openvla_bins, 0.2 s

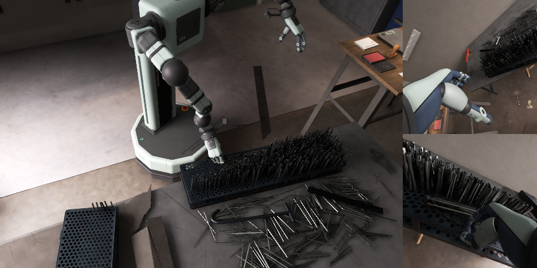R 92 111 1360, 39 61 69, 8 72 -69, 0, tips 15 32 90, 16 44 92, 5 37 58, -8 34 52. L 369 -370 1319, -4 65 76, -73 -54 42, 81, tips 13 10 103, 18 -89 104, 3 -89 105, -11 -90 102. Base. Camera 1161, 4 -65 -76

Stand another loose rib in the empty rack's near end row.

128 128 128 128 128 128 0 128 128 128 128 128 128 128 128 128 128 129 127 128 128 128 128 128 128 255 128 128 128 128 128 128 128 128 128 128 128 128 128 128 128
